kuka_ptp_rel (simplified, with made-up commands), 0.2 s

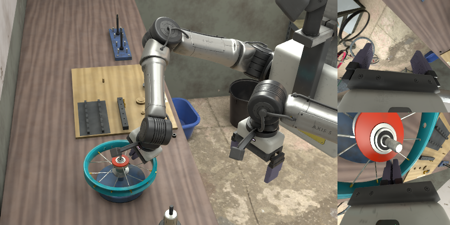R joints 115 25 -128 92 -84 92 54, 562 -238 935, -2 -53 -85, 7 -85 53, 2. L joints 122 32 -98 94 118 -97 62, 500 137 1140, 0 0 -100, 0 -100 0, 94. Torso joints 223. Base. Camera 1157 561 1830, -54 -60 -60, -77 64 5

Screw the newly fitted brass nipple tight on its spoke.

R: PTP_REL {A1 -3.89, A2 9.01, A3 8.29, A4 -1.99, A5 9.98, A6 -7.26, A7 -15.55}
R: GRIP(3.6)
L: PTP_REL {A1 0.05, A2 0.22, A3 -0.06, A4 -0.01, A5 -0.09, A6 -0.17, A7 -0.23}
